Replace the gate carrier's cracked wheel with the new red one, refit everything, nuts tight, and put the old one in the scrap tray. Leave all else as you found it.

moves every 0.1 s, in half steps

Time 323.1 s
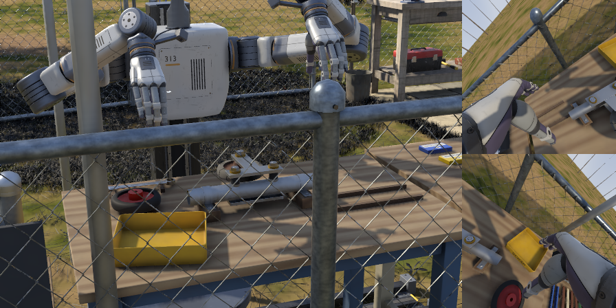C518 R457597619500600500529500404096t515488623i521606624m504606625r487607622l472604602e380589660 L555580649500600500471500596096t515512623i521394624m504394625r487393622l472396602e589574731

hold
B500495497
B500482488
B500465477
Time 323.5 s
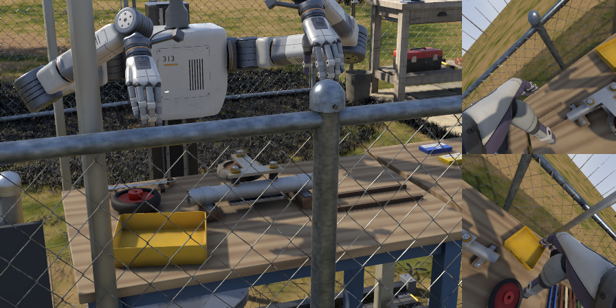C518 R455596619499600500528500404096t515488623i521606624m504606625r487607622l472604602e376589661 L552580648499600500472500596096t515512623i521394624m504394625r487393622l472396602e586574729

B501453468
B502449466
B503455470
B503469479
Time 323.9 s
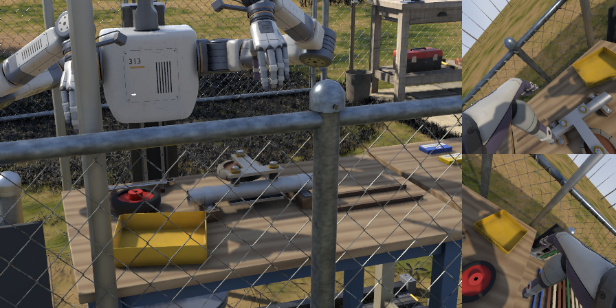C518 R416597613501600500518500402096t515488623i521606624m504606625r487607622l472604602e348589663 L516580632501600500482500598096t515512623i521394624m504394625r487393622l472396602e563574711

hold
hold
hold
hold
